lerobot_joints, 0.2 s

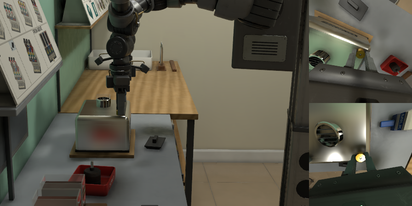R joints 91 11 -108 90 -72 1 147, 521 -92 908, 0 0 -100, 38 -92 0, 26. L joints 105 3 -130 101 -49 7 -152, 485 74 910, 0 0 -100, -38 93 0, 26. Torso joints 782. Base. Camera 101 1509 1333, 18 -95 -26, -98 -19 2
{"right_j1.pos": 91.0, "right_j2.pos": 11.0, "right_j3.pos": -107.9, "right_j4.pos": 90.4, "right_j5.pos": -72.2, "right_j6.pos": 0.9, "right_j7.pos": 147.1, "right_grip.pos": 23, "left_j1.pos": 104.6, "left_j2.pos": 2.6, "left_j3.pos": -130.5, "left_j4.pos": 101.0, "left_j5.pos": -48.6, "left_j6.pos": 7.4, "left_j7.pos": -152.1, "left_grip.pos": 23, "t1.pos": 781.8, "forward.pos": 0.0, "left.pos": 0.0, "turn_left.pos": 0.0}

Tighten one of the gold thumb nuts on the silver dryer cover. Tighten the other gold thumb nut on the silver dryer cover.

{"right_j1.pos": 91.0, "right_j2.pos": 10.9, "right_j3.pos": -107.8, "right_j4.pos": 90.0, "right_j5.pos": -72.3, "right_j6.pos": 1.0, "right_j7.pos": 147.5, "right_grip.pos": 14, "left_j1.pos": 104.6, "left_j2.pos": 2.6, "left_j3.pos": -130.5, "left_j4.pos": 100.9, "left_j5.pos": -48.6, "left_j6.pos": 7.5, "left_j7.pos": -152.4, "left_grip.pos": 14, "t1.pos": 781.8, "forward.pos": 0.0, "left.pos": 0.0, "turn_left.pos": 0.0}
